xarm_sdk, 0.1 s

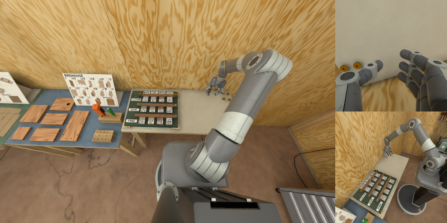R 657 -238 99, 3 -1 -100, 44 90 0, 36, tips 0 -31 176, 30 28 178, 0 28 178, -30 28 178. Base. Camera 7 157 878, 50 1 -87, 1 -100 0
arm.set_servo_cartesian([657.1, -237.8, 99.4, 180.0, 1.6, 153.9])
arm.set_gripper_position(200)
arm.move_thumb(0.0, -30.8, 175.7)
arm.move_index(30.3, 27.9, 178.1)
arm.move_middle(0.0, 28.4, 178.1)
arm.move_ring(-30.3, 27.7, 177.9)
base.move(0.0, 0.0, 0.0)

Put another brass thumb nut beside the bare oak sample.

arm.set_servo_cartesian([656.3, -293.0, 99.0, 180.1, 1.1, 171.4])
arm.set_gripper_position(197)
arm.move_thumb(0.0, -30.4, 175.6)
arm.move_index(30.3, 28.2, 178.1)
arm.move_middle(0.0, 28.4, 178.2)
arm.move_ring(-30.3, 28.0, 178.0)
base.move(-0.1, 0.0, 0.0)
